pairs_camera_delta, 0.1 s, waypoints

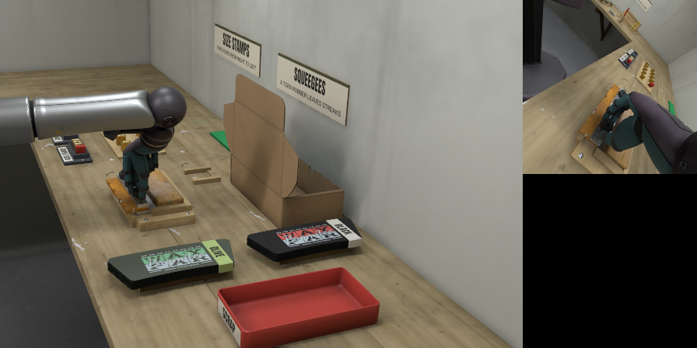R -258 33 1412, -2 93 37, -56 -32 77, 19, tips 16 30 125, 24 65 126, 6 64 125, -10 42 56, -22 42 51. Base. Camera 631, 4 -93 -37

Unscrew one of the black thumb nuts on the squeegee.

position x=-2 y=-1 z=+0 rotation rx=+0.6 ry=-10.7 rz=-3.2 grip=-14 thumb thumb_x=+0 thumb_y=+16 thumb_z=-4 index index_x=-2 index_y=-9 index_z=-3 middle middle_x=+0 middle_y=-7 middle_z=-3 ring ring_x=+0 ring_y=+0 ring_z=+0 little little_x=+1 little_y=-1 little_z=+1 | base forward=-1 left=+0 turn_left=+0.0
